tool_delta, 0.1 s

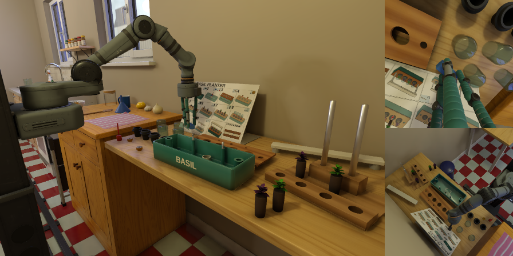R -22 290 1075, 1 100 1, -94 1 -33, 36. Base. Camera 370, -1 28 96, 100 2 0

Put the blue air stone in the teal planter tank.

R548511475500500492496
